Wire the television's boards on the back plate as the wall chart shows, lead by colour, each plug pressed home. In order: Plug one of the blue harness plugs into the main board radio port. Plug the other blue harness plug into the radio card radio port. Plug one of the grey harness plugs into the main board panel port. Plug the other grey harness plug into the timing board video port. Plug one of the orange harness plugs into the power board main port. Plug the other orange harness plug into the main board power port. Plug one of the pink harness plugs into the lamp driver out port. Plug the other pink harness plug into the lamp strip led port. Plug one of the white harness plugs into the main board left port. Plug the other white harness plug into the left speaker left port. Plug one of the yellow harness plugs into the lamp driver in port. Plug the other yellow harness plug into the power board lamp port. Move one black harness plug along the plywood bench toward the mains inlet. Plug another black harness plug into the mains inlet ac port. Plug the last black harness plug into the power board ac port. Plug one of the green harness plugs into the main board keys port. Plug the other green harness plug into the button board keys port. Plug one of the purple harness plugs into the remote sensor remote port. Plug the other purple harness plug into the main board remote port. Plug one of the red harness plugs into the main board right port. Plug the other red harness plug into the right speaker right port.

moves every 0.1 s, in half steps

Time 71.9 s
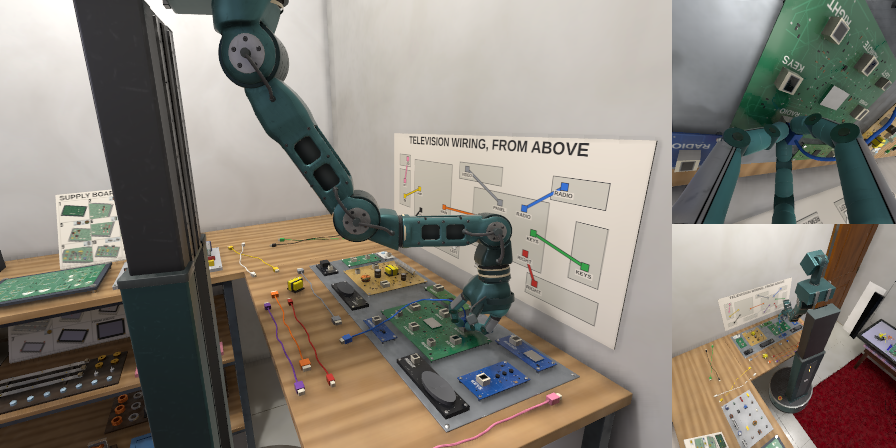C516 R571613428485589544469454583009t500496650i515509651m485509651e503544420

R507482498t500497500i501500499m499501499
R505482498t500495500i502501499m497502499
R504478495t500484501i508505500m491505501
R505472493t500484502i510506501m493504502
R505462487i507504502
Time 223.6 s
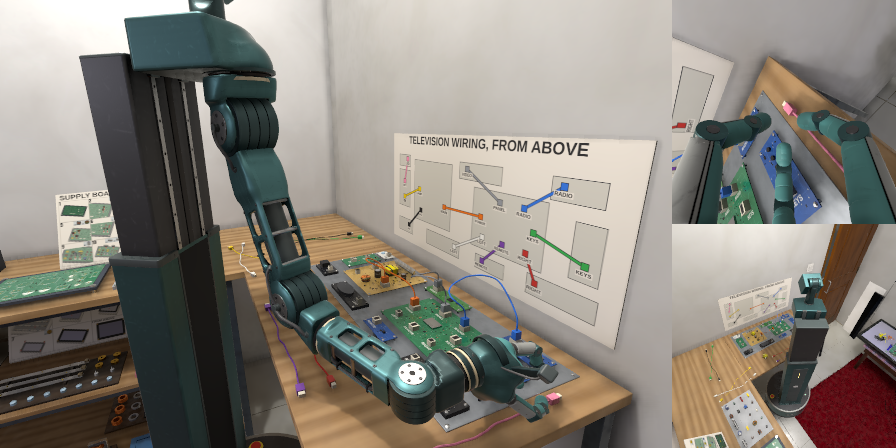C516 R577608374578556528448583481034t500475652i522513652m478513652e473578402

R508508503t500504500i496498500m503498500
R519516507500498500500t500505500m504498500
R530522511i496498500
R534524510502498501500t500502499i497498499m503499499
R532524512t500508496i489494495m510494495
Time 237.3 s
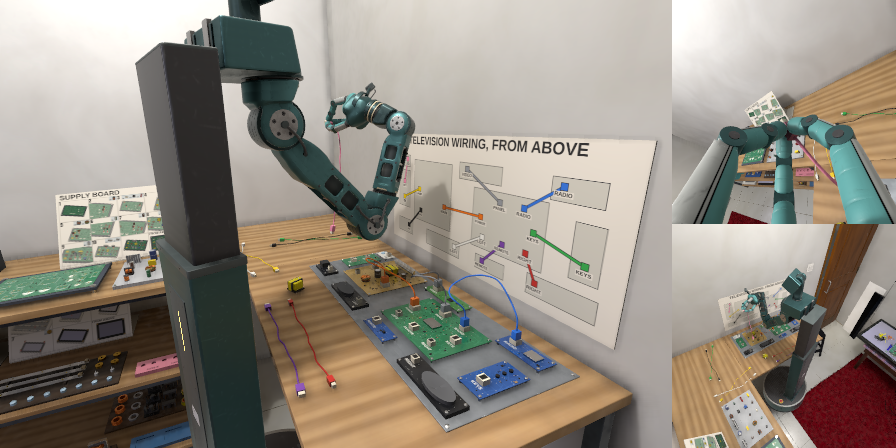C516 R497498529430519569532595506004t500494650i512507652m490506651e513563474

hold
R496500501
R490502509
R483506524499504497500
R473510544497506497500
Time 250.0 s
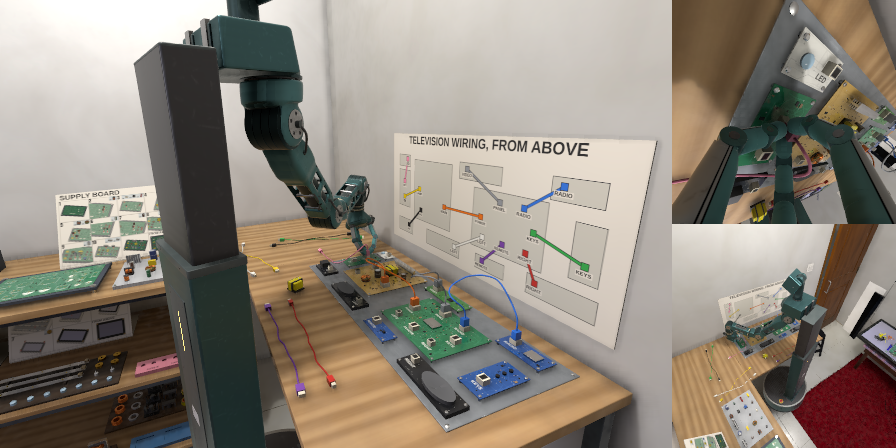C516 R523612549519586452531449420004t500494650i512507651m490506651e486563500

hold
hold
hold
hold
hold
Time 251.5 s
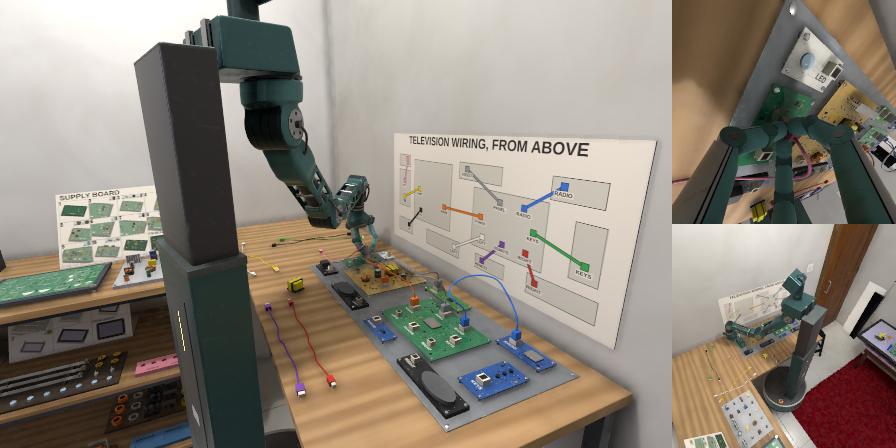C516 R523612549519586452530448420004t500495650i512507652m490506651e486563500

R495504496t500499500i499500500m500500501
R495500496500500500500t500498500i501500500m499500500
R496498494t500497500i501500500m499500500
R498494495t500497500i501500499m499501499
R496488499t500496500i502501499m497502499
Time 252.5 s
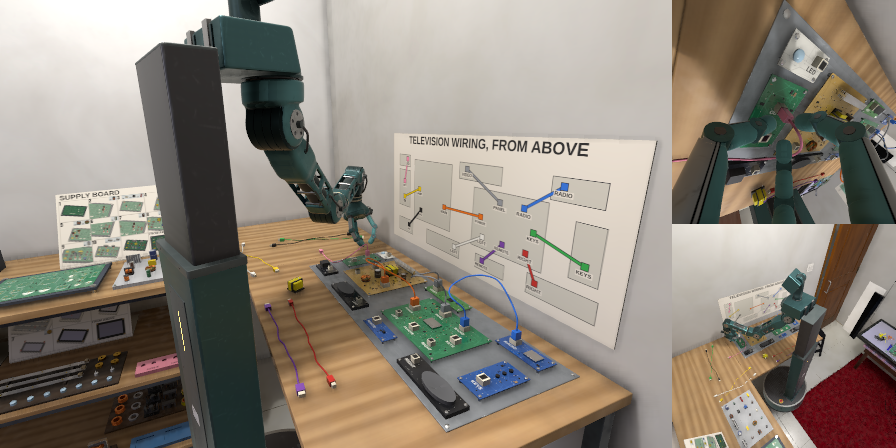C516 R521603553519585451530447420025t500481652i519511652m482510652e486559505

R486430527t500499500i498499500
R487438523503500499500
R487448519508500501500
R484454515518502504500
R478464513533504508500
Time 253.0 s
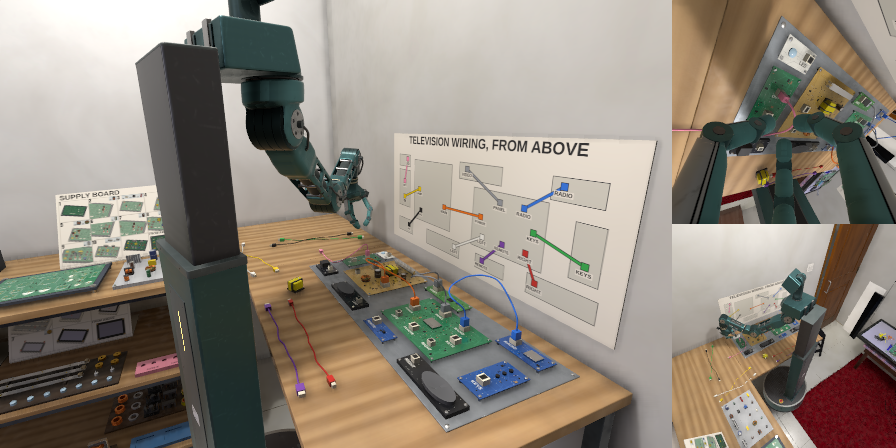C516 R518588559518588456530452418023t500480652i518510652m483510653e486553510

R471474509546504513500
R464484500555502518500
R460488494556498521500
R457490491556496521500
R457492491558496521500
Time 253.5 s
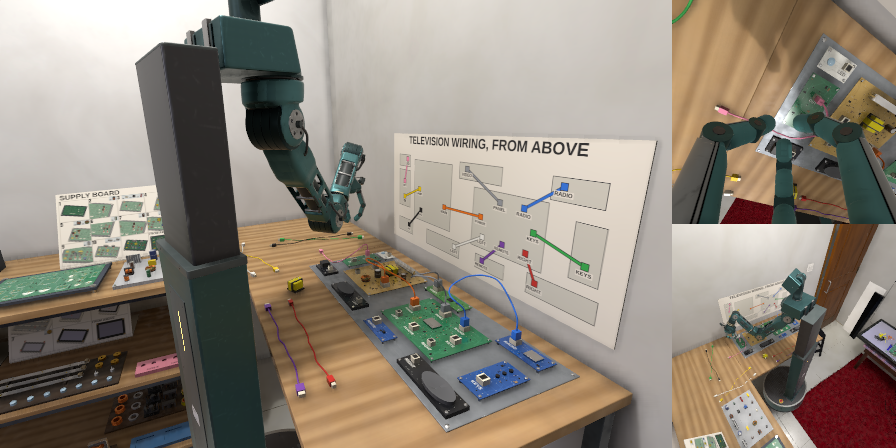C516 R509583561504600501534499406023t500480652i518510652m483510653e485567495

R455496488558496523500
R454500485558494523500
R452506485556494522500
R450514484558496523500
R450534486558496523500
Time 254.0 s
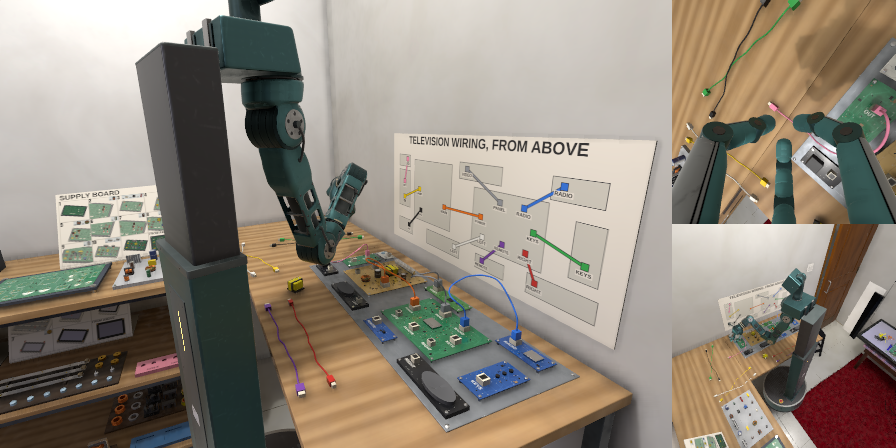C516 R497582560483586549533552421023t500480652i518510652m483510653e478581470

R452556487556498522500
R458586487547502522500
R467606490540506519500
R476602496527508514500
R482582504518508509500
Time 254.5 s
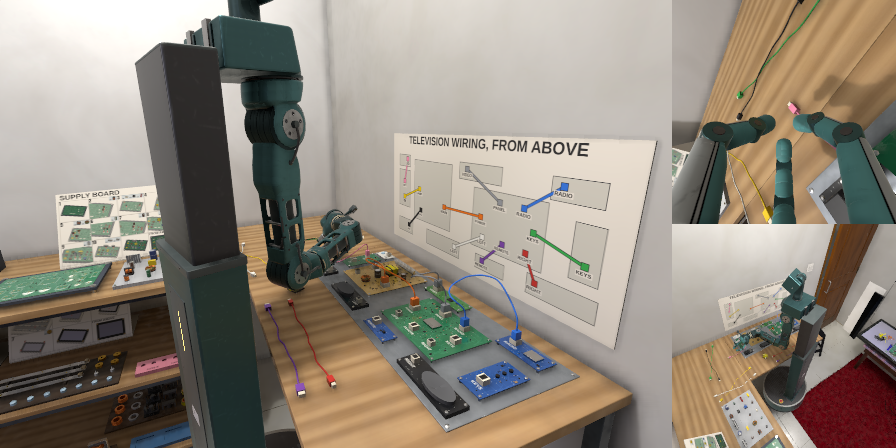C516 R488601558472557577519582447023t500480652i518510652m483510653e463585449

R484554515
R486532520
R490512516
R493506506
hold
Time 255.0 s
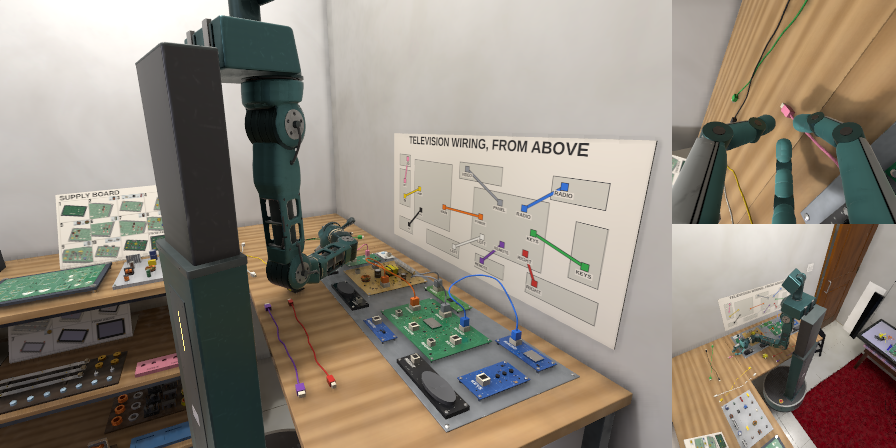C516 R486609562473553580517585450023t500480652i518510652m483510653e463585449

R496500499
R496500501i499500500m501499500
R491508512m501500500
R487518523
R483524534
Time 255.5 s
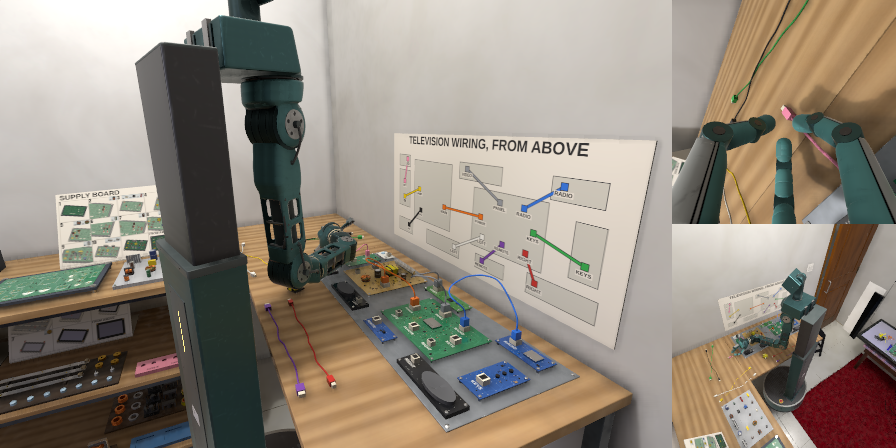C516 R485610564473553580517585450023t500480652i517510652m483510653e464585451

R482528538
R482524536
R485522529
R489514519
R491510512
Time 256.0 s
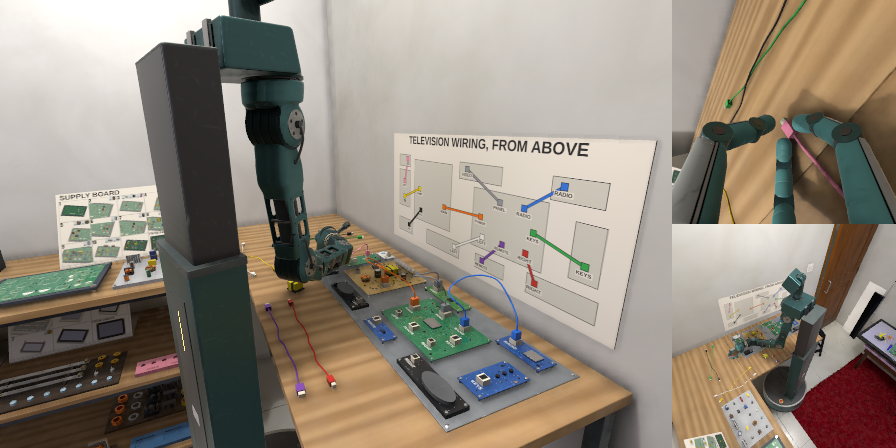C516 R482616572473553580517585450022t500480652i517510652m483510653e467584457

R495506507
hold
R496502499
Rm499500500
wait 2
R495502496
hold
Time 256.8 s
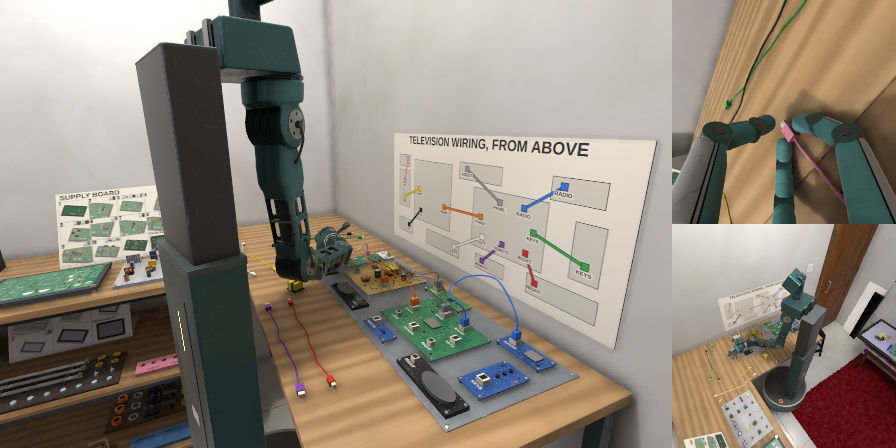C516 R481617573473553580517585450022t500480652i517510652m484509652e467584458

R494502498m499501500
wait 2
Rt500504500i496498500m503498500
hold
R496502499t500504500i496498500m504498500
R496502499502500501500t500504500i496498500m504498500
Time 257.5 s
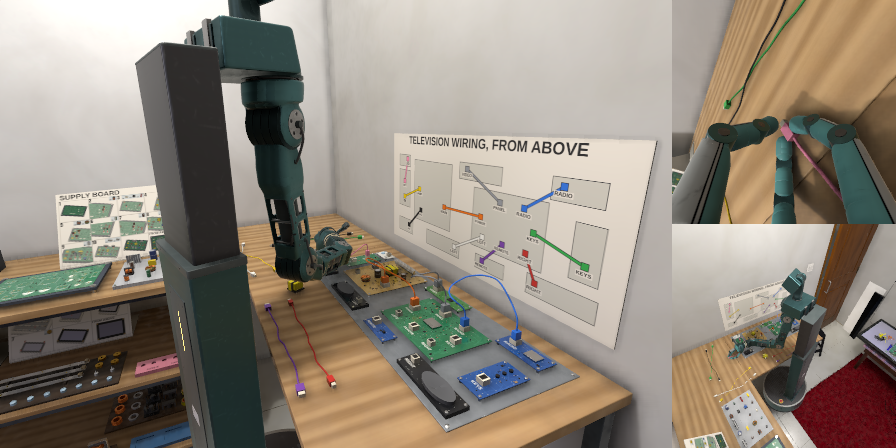C516 R481617573473553580517585450015t500485652i514508653m486508652e467584458

Rt500504500i499500500m500500501
Rt500504501m499500500
Rt500504500
Rt500505500
Rt500505500
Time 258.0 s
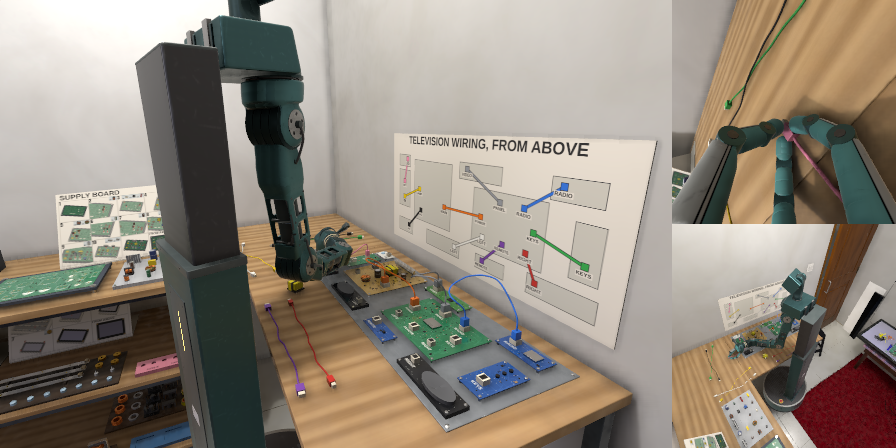C516 R481617573473553581517585450011t500491652i513508653m486508653e467584458

Rt500505500
Rt500502498i495497497m505497498
Rt500510493i483490490m516491491
Rt500518487i472484480m527484481
Rt500522483i467481471m533481471
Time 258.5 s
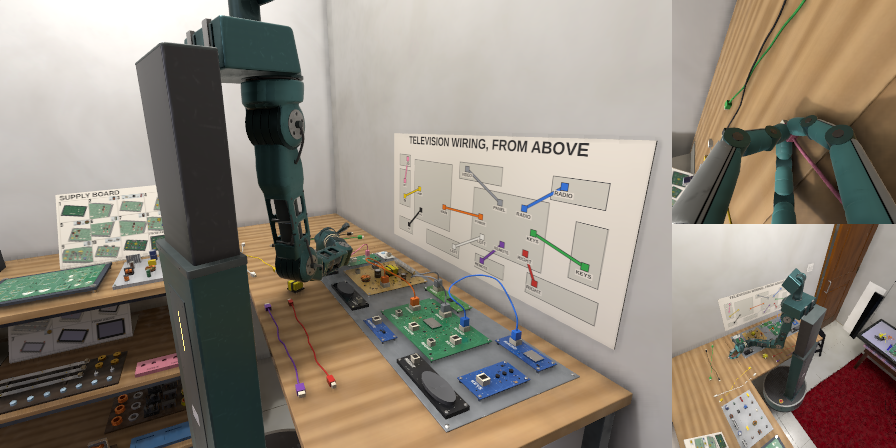C516 R481617573473553581517585450002t500499648i511506651m488507652e467584458

Rt500519486i467481472m533481472
Rt500517487m533481472
Rt500516488
hold
Ri467482472
Rt500494503
Rt500491505
Rt500490506
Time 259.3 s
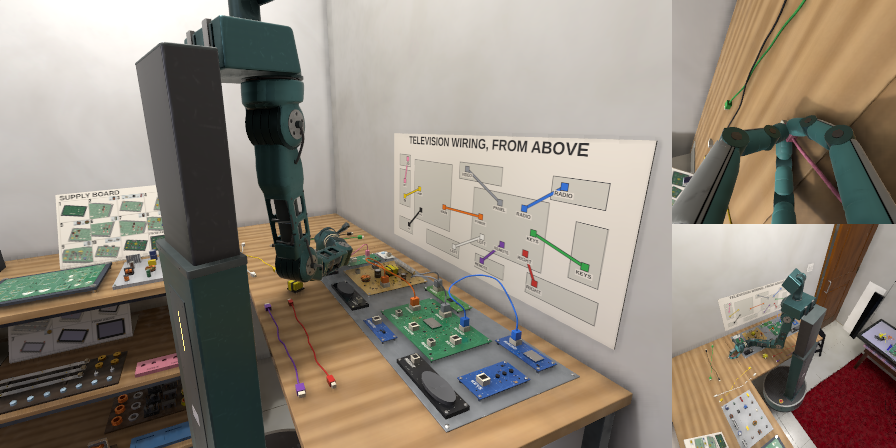C516 R481617573473553581517585450003t500496650i510506651m488507651e467584458

hold
Rt500501499
Rt500506497
hold
hold
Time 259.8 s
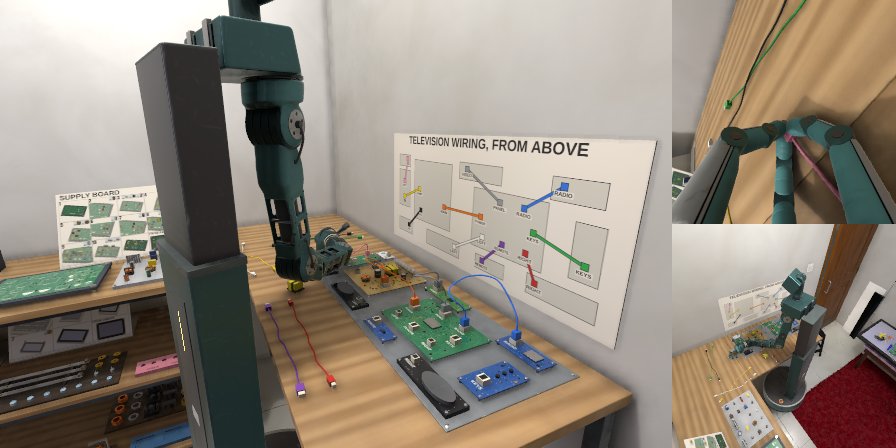C516 R481617573473553581517585450004t500494651i510506651m488507651e467584458

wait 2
R496496499t500505496
R496482499t500508494e519476530
R496466499t500509492e521458531
R496454499t500509493e521448531
R496452499t500508495e519450530
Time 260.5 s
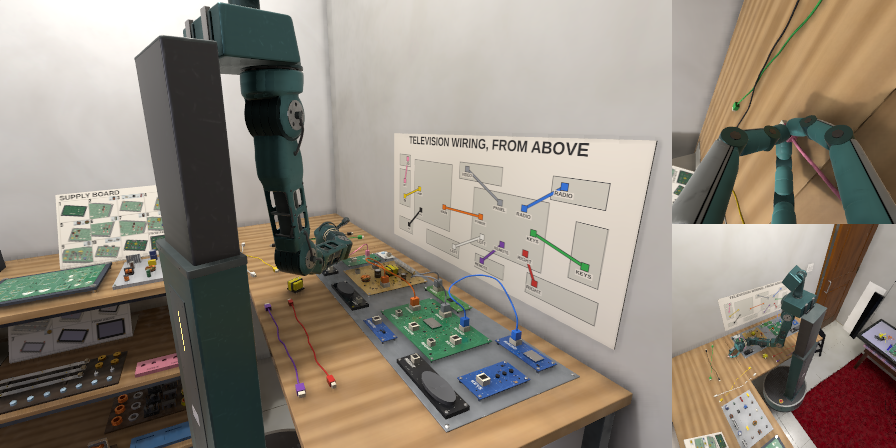C516 R481610573473552581517585450001t500499647i510506651m488507651e467579458

R496454499t500507497e519452530
R496466499e522452534
R496484499e521466535
Rt500497502
Rt500496504
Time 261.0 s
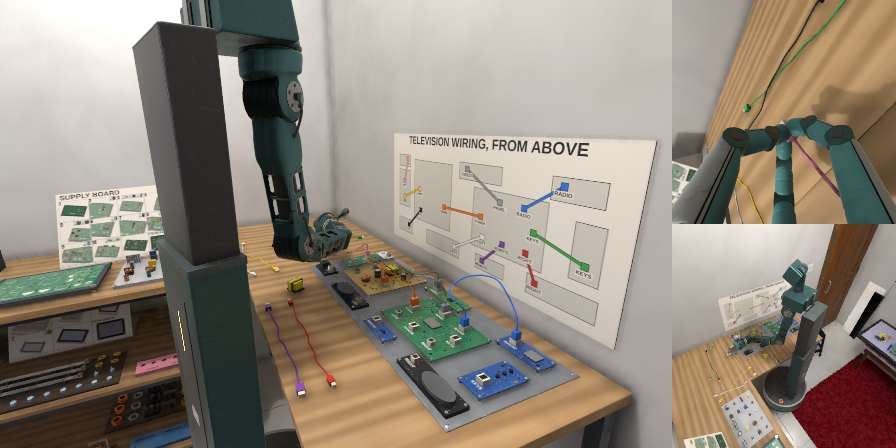C516 R481603573473553580517585450001t500499648i510506651m488507651e467571458

Rt500495504
hold
R496498499t500499501
R496488499t500503498
R496474499
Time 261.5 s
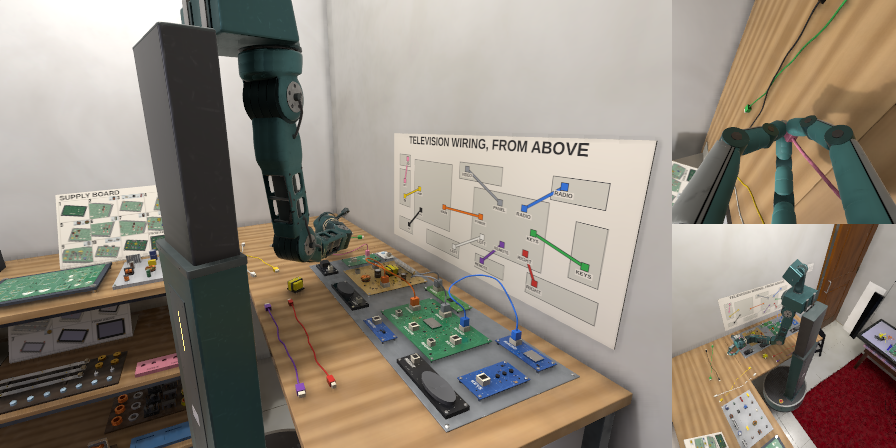C516 R481602573473553581517585450004t500495651i510506651m488507651e467571457

R501458498500498494500
R507446498500494487500
R527444497500484470500
R544452497499476455500
R557464495497470444500
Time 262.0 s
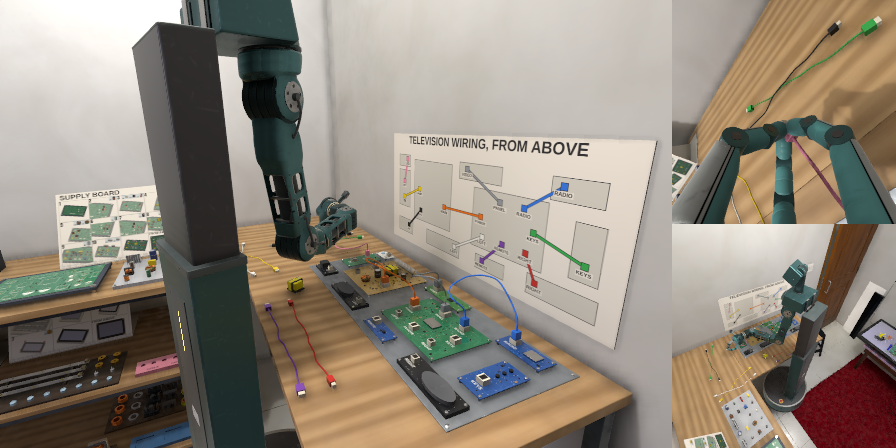C516 R487590573475557578538580453004t500495651i510506651m488507651e469570460

R559476496496470441500
R560484494494470440500
R556488493492468442500
R556492493492468442500
R556496493492470440500
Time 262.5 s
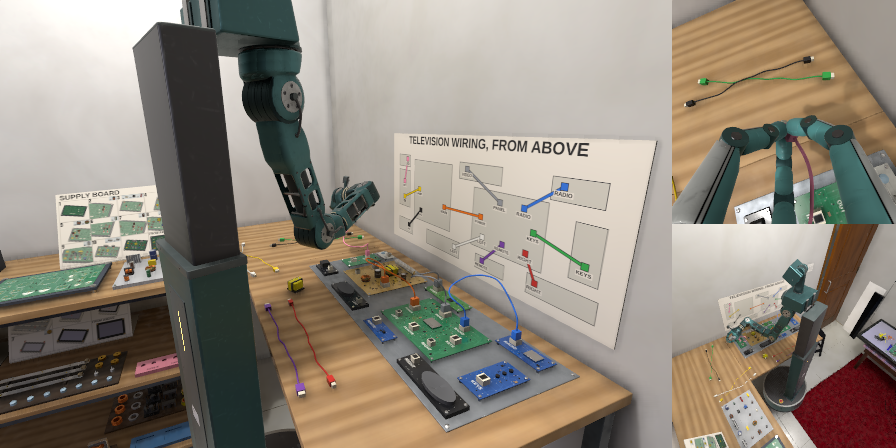C516 R503586571489571570583545467004t500495651i510506651m488507651e480566471

R556500493492470440500
R556500493492468442500
R555502490493466442500
R551504489493466442500
R549506488495466443500
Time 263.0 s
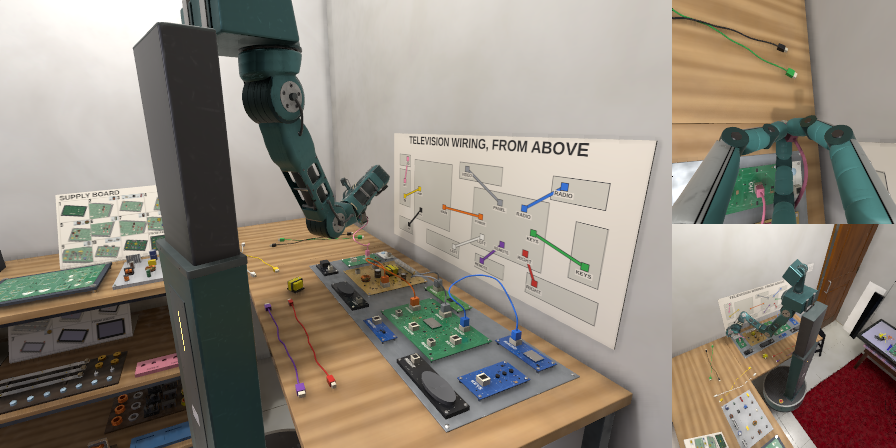C516 R519586569509574566600494494004t500495651i510506651m488507651e487562478

R547506487497464445500
R544506484498460446500
R540506483500458447500
R534508483503456450500
R528510481505454453500
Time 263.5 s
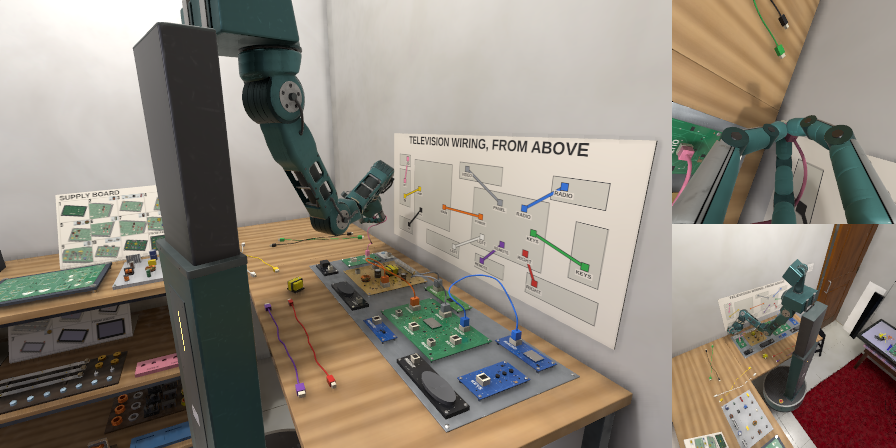C516 R532588566518567572582449527004t500495651i510506651m488507651e489561479

R525510477504452455500
R523510477501450456500
R524512475499446457500
R520514473497444461500
R520516469492444465500
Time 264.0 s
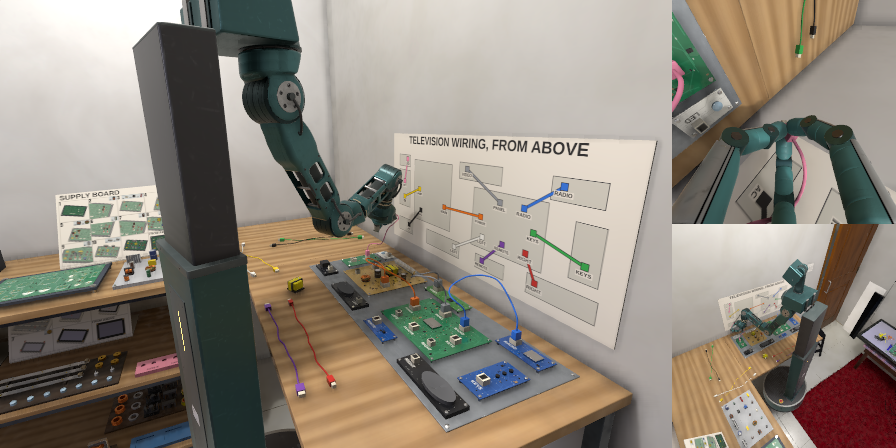C516 R538591560507561579538425555004t500495651i510506651m488507651e491561477

R519520466488444468500
R518524462482442472500
R516526461475442476500
R514528462469446480500
R512526466468452484500
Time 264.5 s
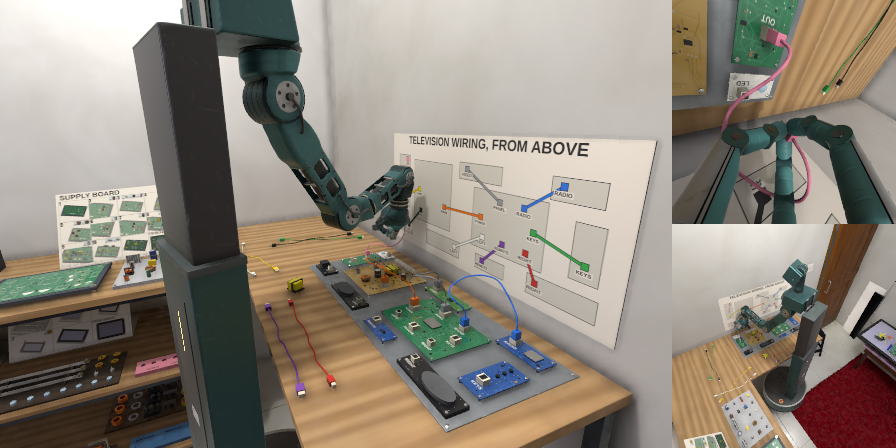C516 R544597550485575565488434574004t500495651i510506651m488507651e498557480

R509530476474466488500
R505534487485480495500
R499534496492492497500
R500526500499498496500
R499512502
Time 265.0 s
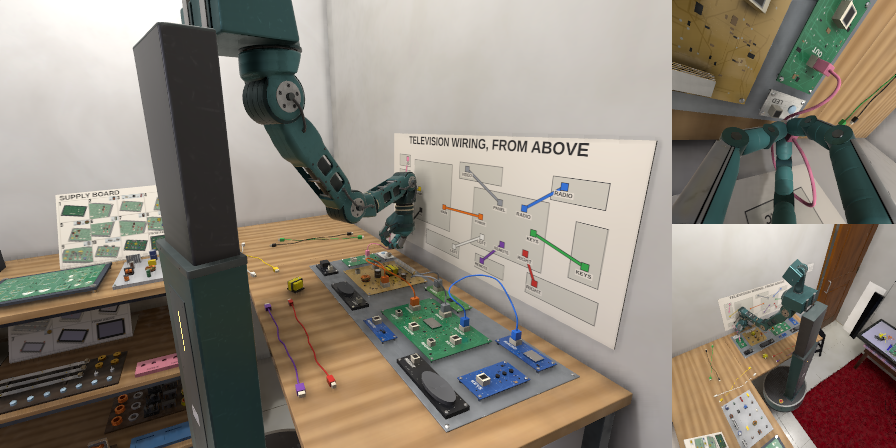C516 R545607547477583550471445578004t500495651i510506651m488507651e500554483

hold
hold
hold
hold
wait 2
R503486503
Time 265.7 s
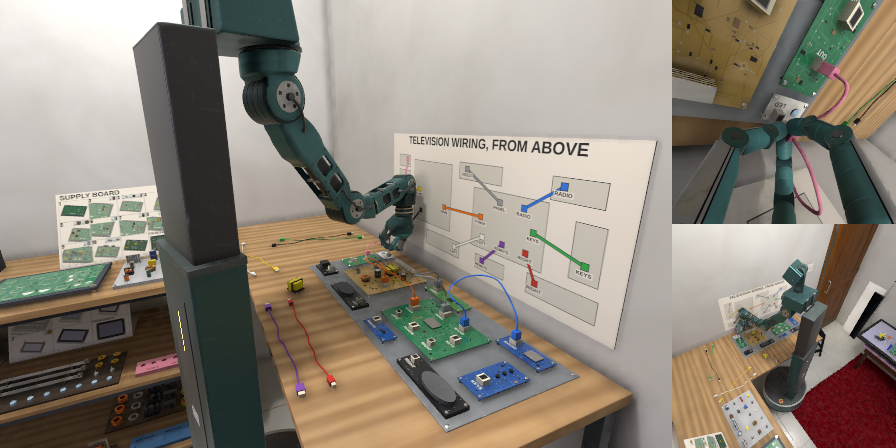C516 R545608547478583550472445579004t500495651i510506651m488507651e500554483

hold
hold
hold
R501492504502500494500
R498494506501500492500
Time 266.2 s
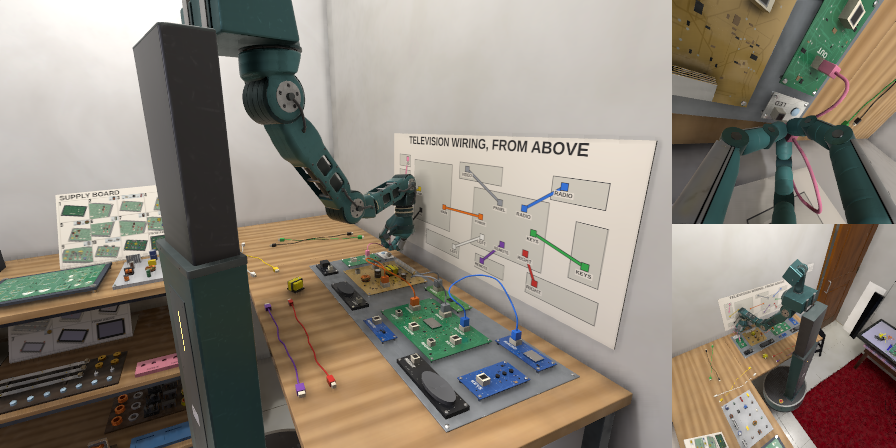C516 R545608547479584550471446579004t500495651i510506651m488507651e500554483

R496496505502500490500
R497494503
R499494502502500494500
hold
hold
hold
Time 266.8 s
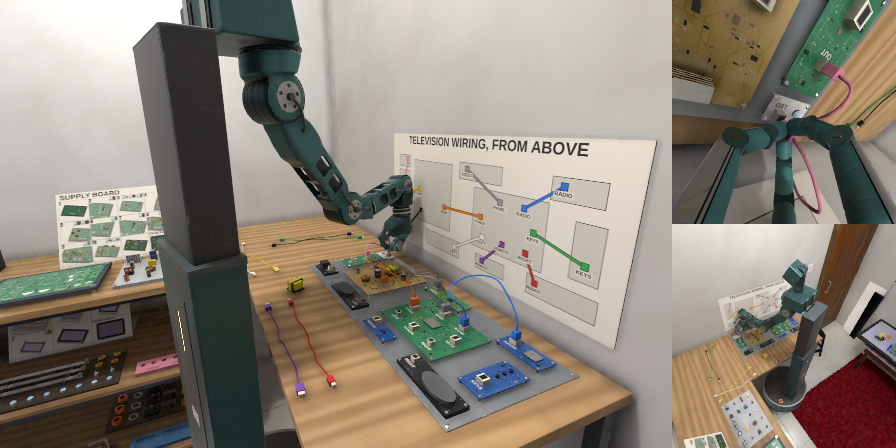C516 R545609547481585550469447579004t500495651i510506651m488507651e498555483

R501492503501500496500
R501494504499500497500
R501496504
hold
R501494503
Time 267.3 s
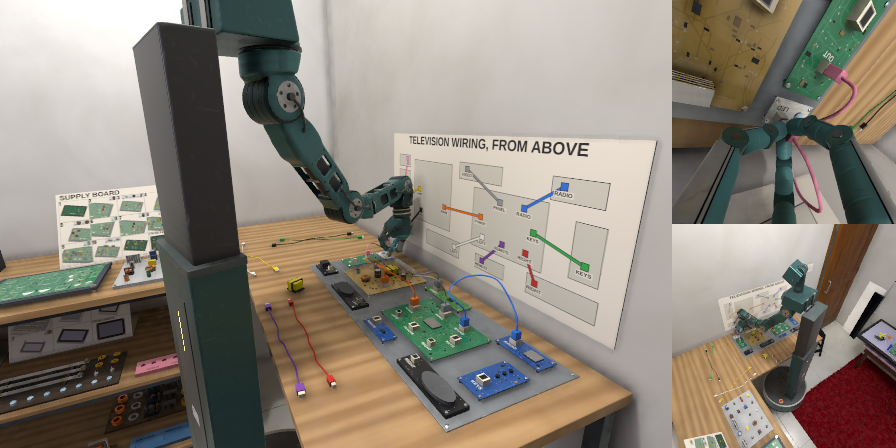C516 R545610547481586548470448580004t500495651i510506651m488507651e499554484

R501494503t500504497
Rt500505496
Rt500507495
Rt500507495
Rt500508495
R502490505
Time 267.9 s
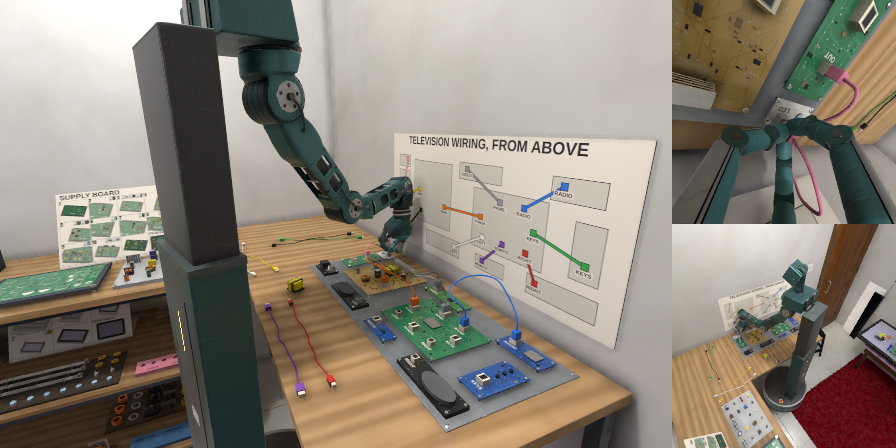C516 R545611547481586548470448580002t500498648i510506651m488507651e499554484

R502492507
R501492509502500494500
R500494511
R502496511500500494500
R502498511t500499501
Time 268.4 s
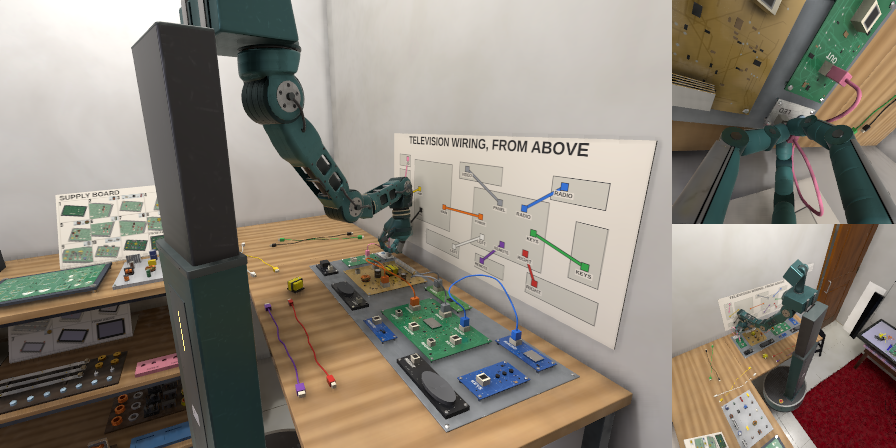C516 R545612547481587546470450581002t500498648i510506651m488507651e499554485

R502500513501500492500t500498502
R503500514t500498503
R503496514501500492500
R503496516t500501502
R503498516t500502500
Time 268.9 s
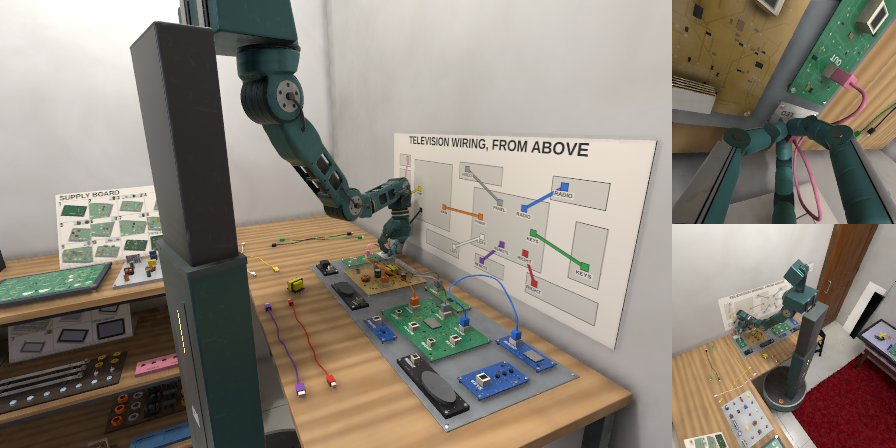C516 R544613547482588545469452582003t500496651i510506651m488507651e499553486

hold
Rt500501497
Rt500502495
Rt500502495
Rt500504494
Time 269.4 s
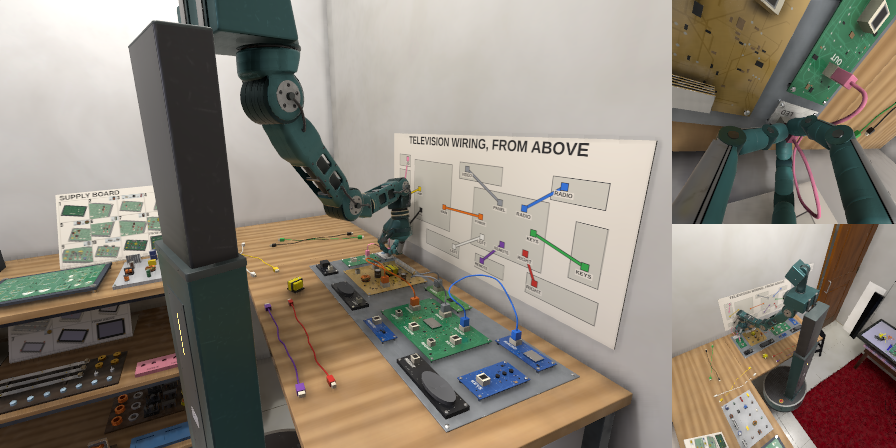C516 R545613547483588545468452582003t500497647i510506651m489507651e499553487

R503500516t500506496
R501502515499500496500t500506498
R501504515
R501506515t500498504
R501508515t500497506
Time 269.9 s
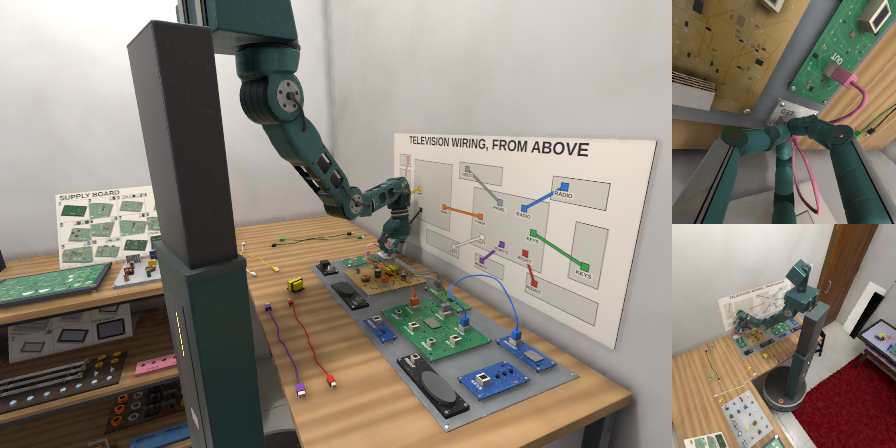C516 R545612548484588545468452582002t500498648i511506651m489506651e499552488

R501510515499502497500t500498505
Rt500498505
R499512515t500499502
Rt500499500
hold
